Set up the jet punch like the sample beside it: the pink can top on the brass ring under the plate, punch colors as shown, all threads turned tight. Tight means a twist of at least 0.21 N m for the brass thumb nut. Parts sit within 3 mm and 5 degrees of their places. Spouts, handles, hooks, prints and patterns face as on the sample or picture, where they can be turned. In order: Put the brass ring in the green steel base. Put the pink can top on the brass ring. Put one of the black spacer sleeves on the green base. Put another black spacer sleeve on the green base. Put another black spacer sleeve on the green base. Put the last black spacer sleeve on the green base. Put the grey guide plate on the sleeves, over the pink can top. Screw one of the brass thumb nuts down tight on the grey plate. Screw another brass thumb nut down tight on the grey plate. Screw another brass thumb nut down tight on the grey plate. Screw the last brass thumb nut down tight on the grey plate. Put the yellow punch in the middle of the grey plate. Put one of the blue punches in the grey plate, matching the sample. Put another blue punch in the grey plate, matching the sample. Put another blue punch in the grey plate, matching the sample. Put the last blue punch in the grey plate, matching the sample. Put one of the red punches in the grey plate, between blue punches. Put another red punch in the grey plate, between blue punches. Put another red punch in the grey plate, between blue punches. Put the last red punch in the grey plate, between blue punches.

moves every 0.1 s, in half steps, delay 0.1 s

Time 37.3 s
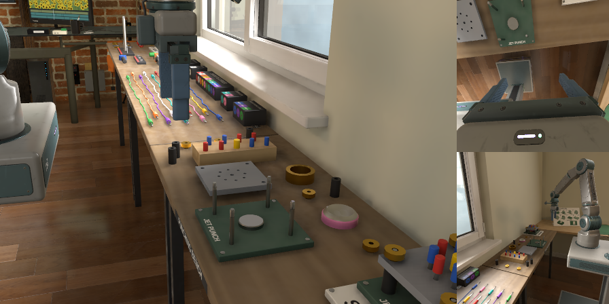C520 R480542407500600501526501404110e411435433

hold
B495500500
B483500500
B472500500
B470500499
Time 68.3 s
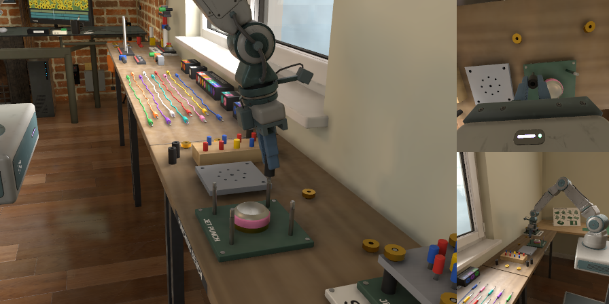C520 R520582451519598506529500404018e447462435

R502510500
R500506500
hold
hold
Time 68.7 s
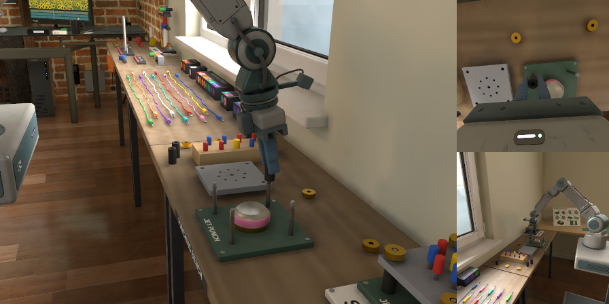C520 R520584451519598506529500404018e448463436

R500502500
R500512500
R500524500
R500536500
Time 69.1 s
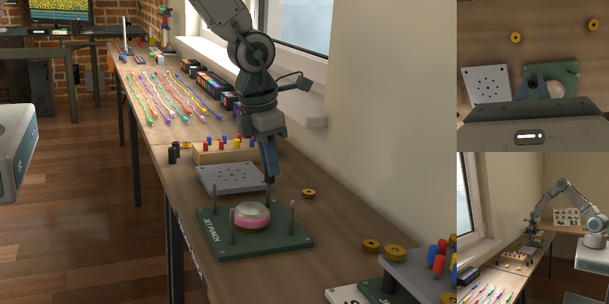C520 R520585451520598506529500404018e448464436

R500550500
R500568500
R502554500
R502530500
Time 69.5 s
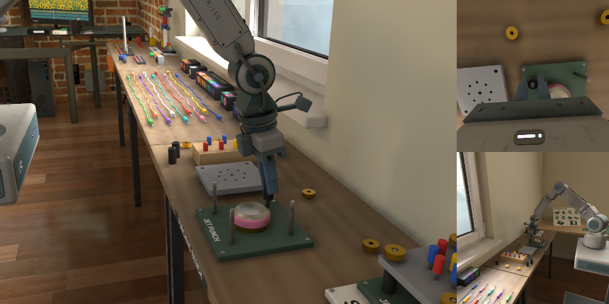C520 R520596451519598506529500404018e453470436

R502522500
R502510500
hold
hold
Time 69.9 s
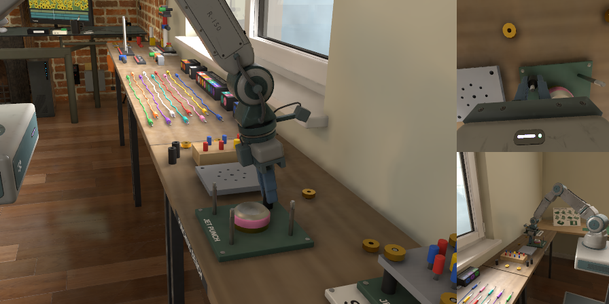C520 R520599451519598506529500404018e455472437

R502500500500498500512
hold
R500500500500500500500
hold
R500496500
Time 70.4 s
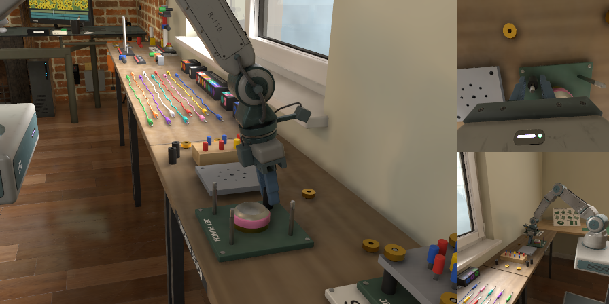C520 R520599451520598506529500404030e455472436

R500478500
R498456500
R491434507500498500500
R485426516500496502500
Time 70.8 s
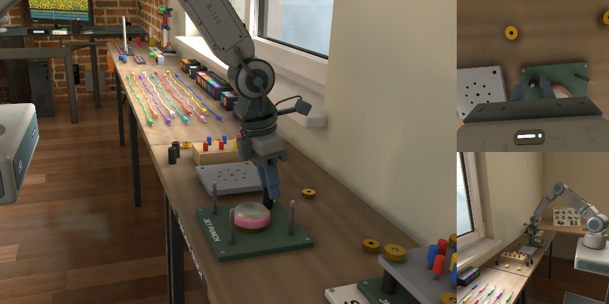C520 R520594451520598506529500404030e453469436

R470438536499492504500
R455460554499488506510
R440486569497484506500
R433506578497482506500
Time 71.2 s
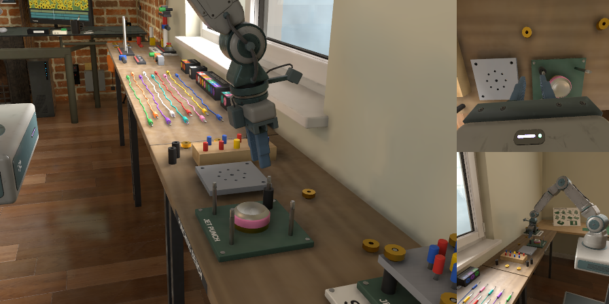C520 R514581458517598507535500406037e445460439

R430514584497480508500
R430516584497480508500
R430516582497480508500
R430514582497480508500
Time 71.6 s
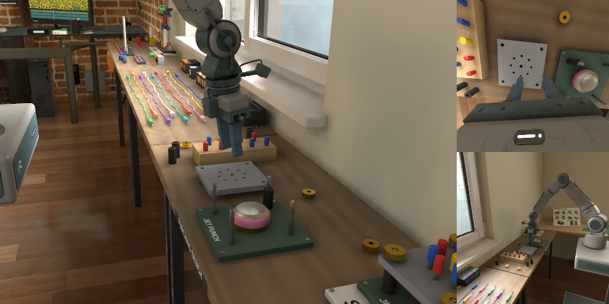C520 R499583475512599506548500412040e442456449

R430514582495480507500e492498547
R428514584495480507500
R428516582495482507500
R430516582495482505500
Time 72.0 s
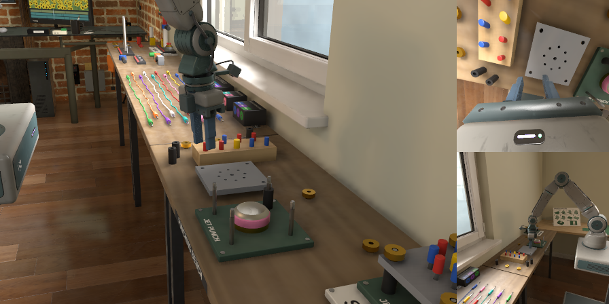C520 R484586493506600504560500420040e440456460

R433518578497482506500
R438518571497482506500
R455522554497486504500
R470522536497492504500
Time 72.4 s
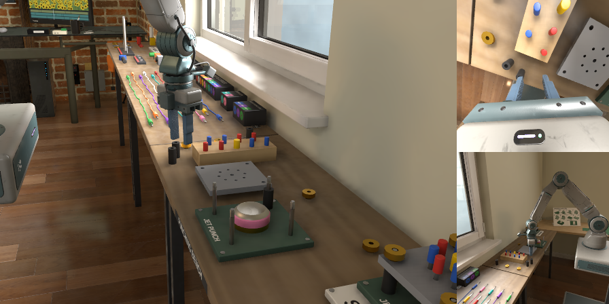C520 R469591511501600501571500430040e438458475

R485514516500496502500
hold
R500502500500500500500
hold
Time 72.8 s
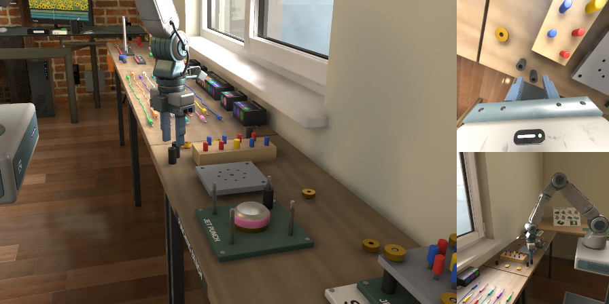C520 R466593514500600500573500432040e438460477

hold
R497508495
R495518491
R497532493
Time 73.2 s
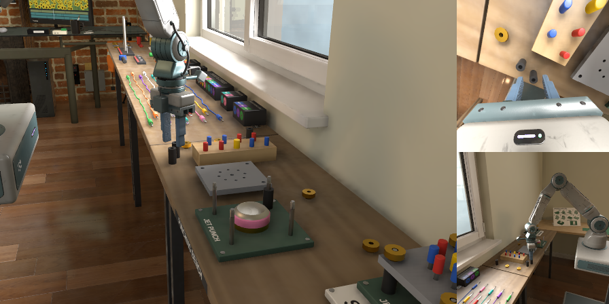C520 R466594514500600500573500432040e438460477

R500538498
R500530500
R500516500
hold
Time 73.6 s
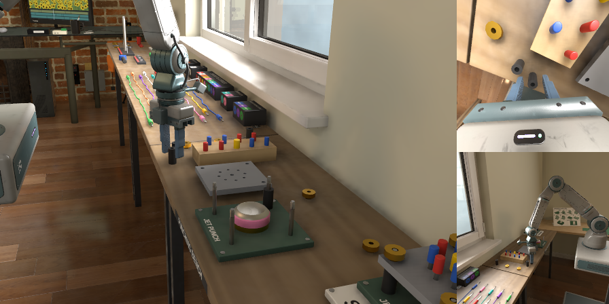C520 R465601513500600500573500432040e441464480

hold
R500500500500500500460
hold
hold
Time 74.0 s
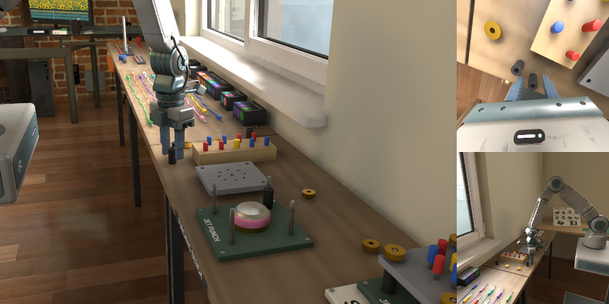C520 R465602513500600500573500432026e441464480

hold
R500496498
R506486487
R513474472
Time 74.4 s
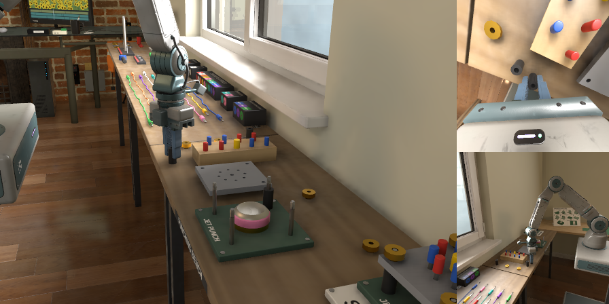C520 R466600512500600500573500432018e441464479

R523466445500502500500
R531466420
R536468404500504500500
R540470401500504500500
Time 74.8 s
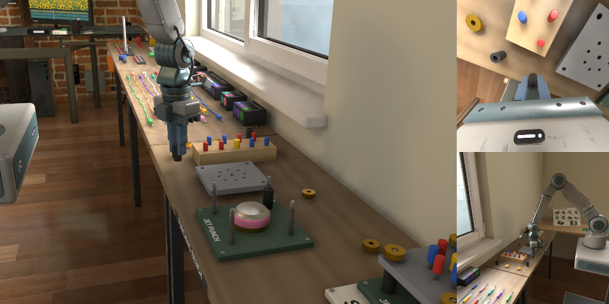C520 R472593497500600500572500431018e441458466

R540470401500504500500
R540472399
R540472399498504500500
R540472399
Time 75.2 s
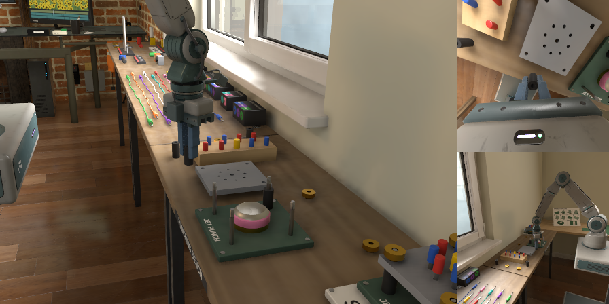C520 R479588478500600501571500429018e440455454

R540470399500504500500
R540472401500504500500
R540476403500504500500
R537480409
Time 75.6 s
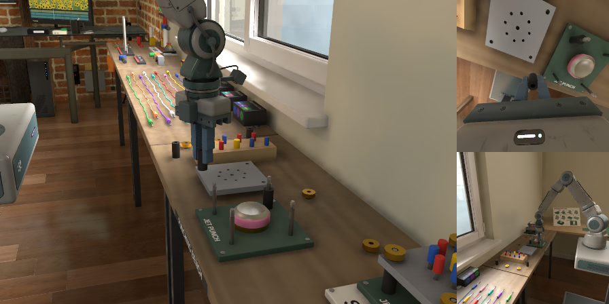C520 R489581455500600500568500427018e438453436

R528490426498502500500
R520500449498502500500e505510468
R510504475e505508481
R503502492500502500500
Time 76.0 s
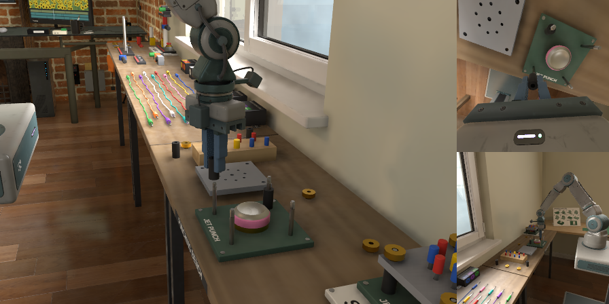C520 R494580443500600500567500426018e438454430

R500500500
hold
hold
R500504500
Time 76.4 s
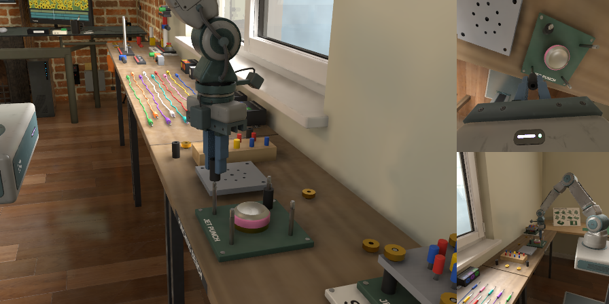C520 R494581443500600500567500426018e438455429

R498510502
R498520502
R500528502
R500540502
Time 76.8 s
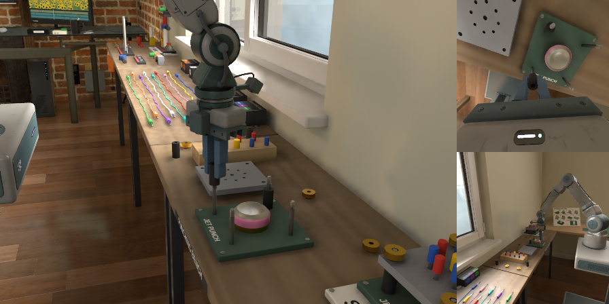C520 R493584443500600500567500425018e439456429

R500548500
R500552500
R500550500
R500540500
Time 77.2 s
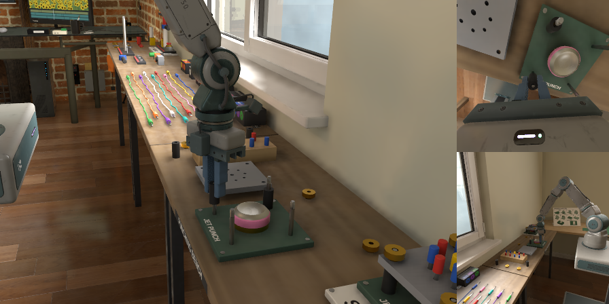C520 R494594443500600500567500425018e445461430

R500526500
R500512500
hold
hold
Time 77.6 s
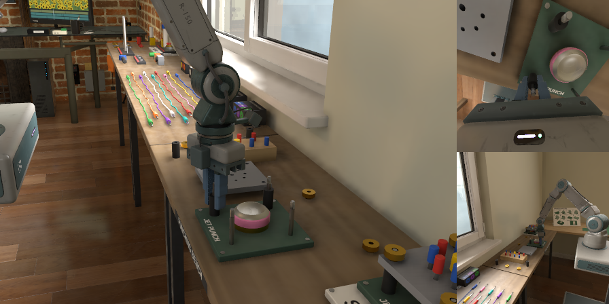C520 R493599443500600500567500426018e449465431

R500500500500500500512
hold
hold
hold
R500488500
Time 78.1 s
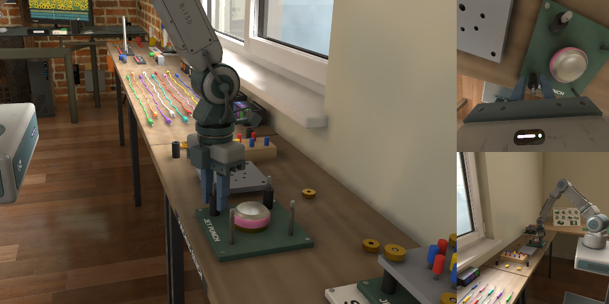C520 R493599443500600500567500426030e449465431

R500468500
R497448504
R494438513
R489444533500504500500
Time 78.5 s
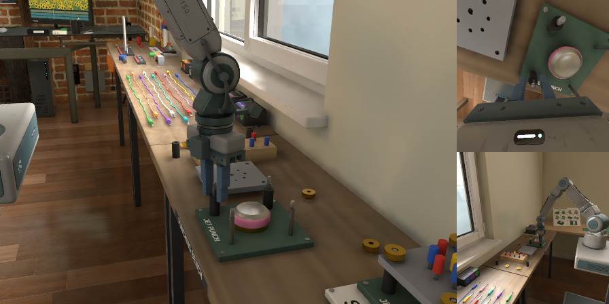C520 R493591444500600500567500426030e443459431

R480464560500510500500
R474486585500514500510
R470502597500514500500
R467510602502516500500
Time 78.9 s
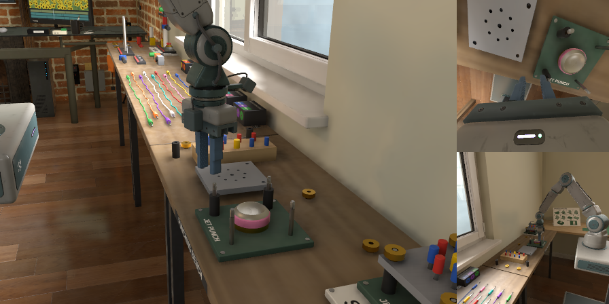C520 R490584455500600500562500421031e440455438

R465512602502516500500
R465510602500516500500
R465510602500516500500
R467512604500516500500
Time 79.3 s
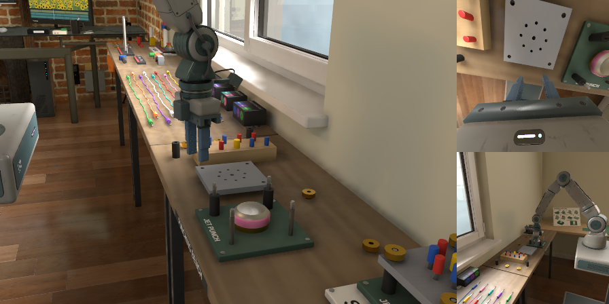C520 R482587476500600500552500415040e440454453

R467512602500516500500
R465512602502516500500
R465510602502516500500
R468510600500514500500
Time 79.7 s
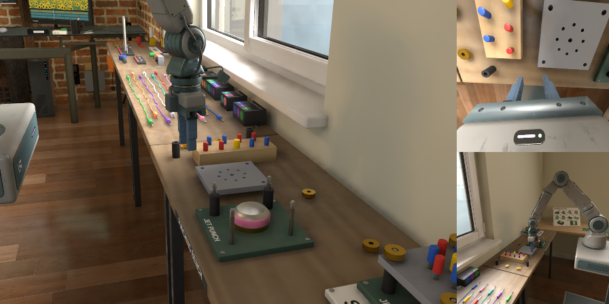C520 R474589501500600500540500408040e437457472

R468512600500514500500
R472514585502512500500e492520551
R478514563502510500500e496520536
R486512536500506500500
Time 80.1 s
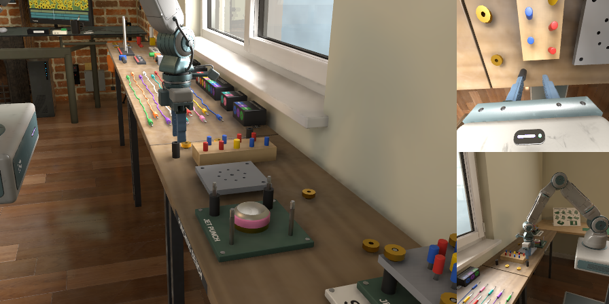C520 R468592521500600500531500405040e435461484

R495506517
hold
R500500498
hold
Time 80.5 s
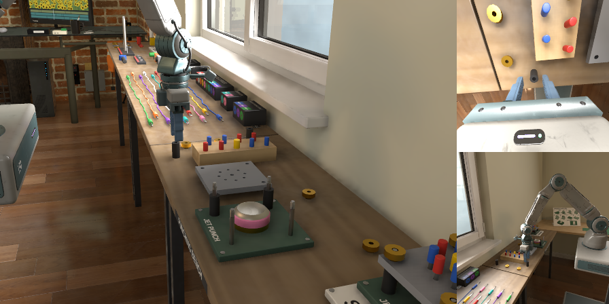C520 R467593524500600500529500404040e435462486

hold
R499508496
R497518495
R496532497
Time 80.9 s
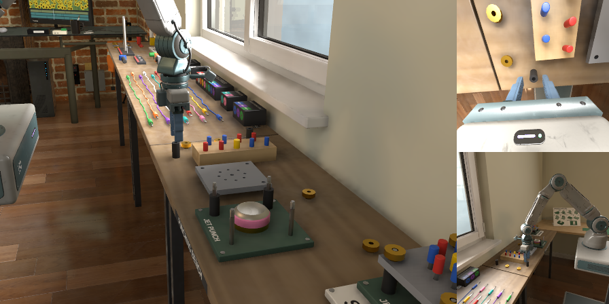C520 R467594524500600500529500404040e435462486

R500540500
R502530498
R502516498
hold
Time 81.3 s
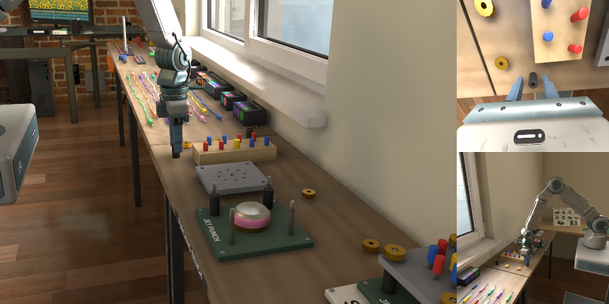C520 R467601523500600500529500404040e437467489

hold
R500500500500500500460
hold
hold
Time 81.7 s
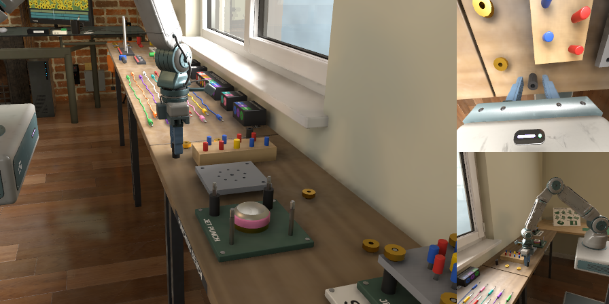C520 R467602523500600500529500404019e437467489

hold
R500498498
R504486486
R509474469
R517468442
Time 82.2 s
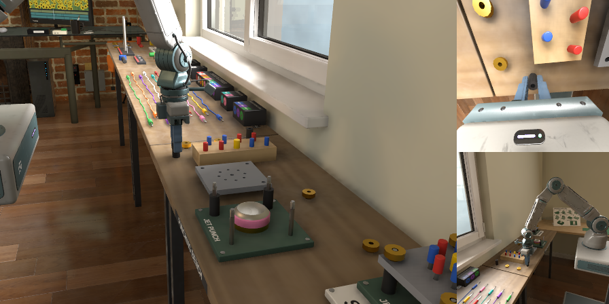C520 R467600521500600500530500404018e437464486

R527468419
R532470404
R533472398
R535474398
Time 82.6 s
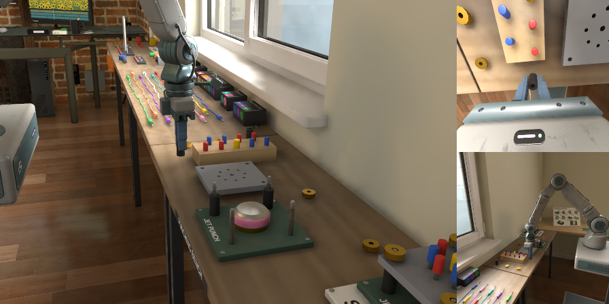C520 R472594507500600500529500404018e438460476

R535474396
R533476396
R535474396
R535474398
